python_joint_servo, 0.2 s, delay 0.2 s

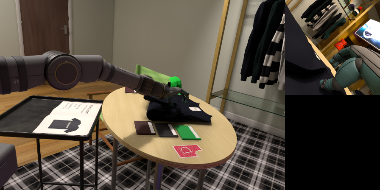R joints 47 79 -1 32 -85 14 91, 538 -568 850, 25 -47 -85, 40 -74 53, 44, tips 12 11 105, 17 68 105, 3 68 105. Torso joints 485. Camera -277 -382 1145, 95 -3 -31, 0 -100 8
arm.servo_j([0.818, 1.374, -0.014, 0.562, -1.487, 0.236, 1.587])
arm.gripper.move(0.044)
arm.move_thumb(0.012, 0.011, 0.105)
arm.move_index(0.017, 0.068, 0.105)
arm.move_middle(0.003, 0.068, 0.105)
torso.move(0.485)

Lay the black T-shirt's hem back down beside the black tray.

arm.servo_j([0.823, 1.402, -0.002, 0.529, -1.474, 0.238, 1.561])
arm.gripper.move(0.037)
arm.move_thumb(0.012, 0.016, 0.104)
arm.move_index(0.017, 0.064, 0.105)
arm.move_middle(0.003, 0.064, 0.105)
